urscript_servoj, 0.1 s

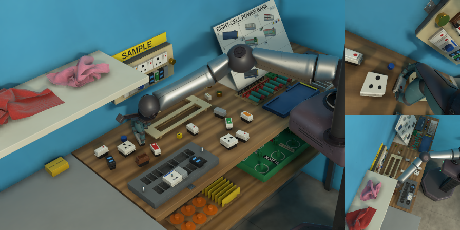R joints -38 88 55 41 79 -68 -84, 546 531 33, 0 0 -100, 99 -14 0, 40, tips 15 20 124, 24 75 126, 6 75 125, -10 40 61, -21 40 55. Torso joints 741. Base. Camera -805 1108 1148, 72 -39 -57, -50 -86 -5
servoj([-0.6708, 1.5418, 0.9517, 0.7093, 1.3845, -1.1932, -1.4598])
rq_move(148)
set_thumb([0.015, 0.020, 0.124])
set_index([0.024, 0.075, 0.126])
set_middle([0.006, 0.075, 0.125])
set_ring([-0.010, 0.040, 0.061])
set_little([-0.021, 0.040, 0.055])
set_torso([0.741])
set_base([0.000, 0.000, 0.0000])

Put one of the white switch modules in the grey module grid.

servoj([-0.6576, 1.4807, 0.9365, 0.7866, 1.3604, -1.2168, -1.4166])
rq_move(187)
set_thumb([0.016, 0.034, 0.121])
set_index([0.023, 0.068, 0.125])
set_middle([0.006, 0.068, 0.123])
set_ring([-0.010, 0.040, 0.059])
set_little([-0.020, 0.041, 0.053])
